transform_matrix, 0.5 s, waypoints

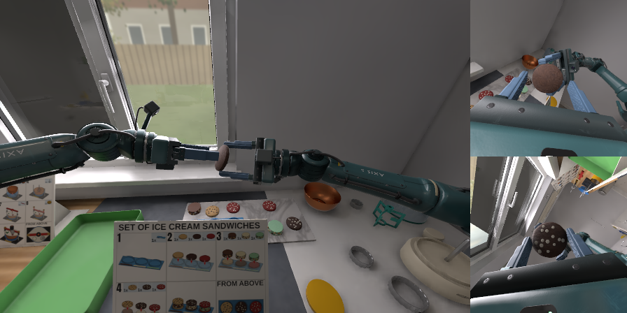R 477 -8 427, 24 97 -1, -72 17 -68, 69. L 471 36 450, 26 -93 -27, -90 -33 27, 80. Base. Head -4 28. Camera 120 -6 623, 88 -6 -47, -7 -100 0
right matrix: 0.655 -0.718 0.236 0.477 -0.168 0.167 0.972 -0.008 -0.737 -0.676 -0.011 0.427; gripper: 0.069
left matrix: 0.339 -0.905 0.258 0.471 -0.172 -0.329 -0.929 0.036 0.925 0.271 -0.267 0.450; gripper: 0.080
base: 0.000 0.000 0.000
head: -0.067 0.487

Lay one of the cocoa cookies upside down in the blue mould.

right matrix: 0.656 -0.717 0.236 0.478 -0.168 0.166 0.972 -0.008 -0.736 -0.677 -0.011 0.427; gripper: 0.066
left matrix: 0.339 -0.905 0.257 0.474 -0.169 -0.327 -0.930 0.017 0.925 0.272 -0.264 0.438
